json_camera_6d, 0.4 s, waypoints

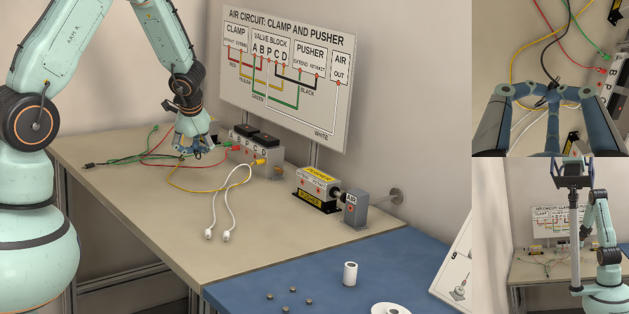R -108 -19 1734, 3 68 73, 92 -31 24, 2, tips 0 -13 135, 0 0 127, -7 11 134. Base. Camera 671, 4 -94 -34
{"arm": {"position": [-0.108, -0.019, 1.734], "rotation": [-0.389, -0.667, 0.635, 0.921, -0.306, 0.243], "gripper": 0.002, "thumb": [0.000, -0.013, 0.135], "index": [0.000, 0.000, 0.127], "middle": [-0.007, 0.011, 0.134]}, "base": [0.000, 0.000, 0.000]}

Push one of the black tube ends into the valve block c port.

{"arm": {"position": [-0.115, -0.017, 1.730], "rotation": [-0.390, -0.667, 0.635, 0.921, -0.298, 0.252], "gripper": 0.000, "thumb": [0.000, -0.005, 0.130], "index": [0.001, 0.000, 0.129], "middle": [-0.001, 0.001, 0.127]}, "base": [0.000, 0.000, 0.000]}
